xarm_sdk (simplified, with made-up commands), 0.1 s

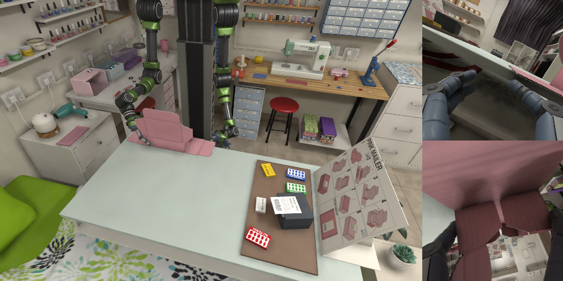R 565 -73 349, -5 75 -66, -98 7 16, 126, tips 0 -60 149, 12 89 139, -12 93 137. L 502 292 280, 98 14 13, 8 -93 35, 50, tips 0 35 145, 12 -33 147, -12 -33 147. Base. Camera 1513 447 1156, -76 -15 -63, -21 98 2
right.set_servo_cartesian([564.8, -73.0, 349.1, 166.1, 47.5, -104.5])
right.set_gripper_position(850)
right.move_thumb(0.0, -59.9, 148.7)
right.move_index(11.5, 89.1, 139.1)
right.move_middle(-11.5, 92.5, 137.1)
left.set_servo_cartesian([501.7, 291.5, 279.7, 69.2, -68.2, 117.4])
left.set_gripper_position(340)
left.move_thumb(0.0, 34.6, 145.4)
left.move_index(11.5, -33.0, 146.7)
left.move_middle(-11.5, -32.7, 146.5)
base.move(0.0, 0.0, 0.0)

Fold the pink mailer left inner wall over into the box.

right.set_servo_cartesian([563.7, -72.5, 344.7, 166.5, 47.4, -104.3])
right.set_gripper_position(799)
right.move_thumb(0.0, -48.4, 150.6)
right.move_index(11.5, 83.1, 142.7)
right.move_middle(-10.5, 76.6, 146.0)
left.set_servo_cartesian([502.4, 289.8, 295.5, 68.4, -68.5, 117.8])
left.set_gripper_position(342)
left.move_index(11.5, -33.1, 147.0)
left.move_middle(-11.5, -33.4, 146.7)
base.move(-0.1, -0.1, 0.0)
